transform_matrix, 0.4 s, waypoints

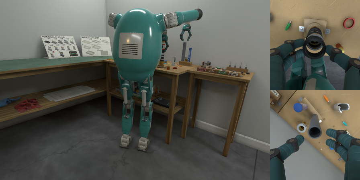R 564 -353 1060, -1 -1 -100, -49 87 0, 43, tips 0 -31 145, 12 30 147, -12 30 147. L 309 -153 951, 1 0 -100, -33 -94 0, 39, tips 0 28 146, 12 -28 147, -12 -27 146. Base. Camera -1320 -392 1074, 90 28 -32, 31 -95 3
right matrix: -0.873 -0.488 -0.009 0.564 -0.488 0.873 -0.005 -0.353 0.010 0.000 -1.000 1.060; gripper: 0.043; thumb: 0.000 -0.031 0.145; index: 0.012 0.030 0.147; middle: -0.012 0.030 0.147
left matrix: 0.944 -0.329 0.007 0.309 -0.330 -0.944 0.003 -0.153 0.006 -0.005 -1.000 0.951; gripper: 0.039; thumb: 0.000 0.028 0.146; index: 0.012 -0.028 0.147; middle: -0.012 -0.027 0.146
base: 0.000 0.000 0.000

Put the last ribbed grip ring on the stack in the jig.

right thumb: 0.000 -0.030 0.145
left matrix: 0.945 -0.327 0.007 0.309 -0.327 -0.945 -0.001 -0.154 0.007 -0.002 -1.000 0.939; gripper: 0.024; thumb: 0.000 0.020 0.144; index: 0.012 -0.021 0.145; middle: -0.012 -0.022 0.145
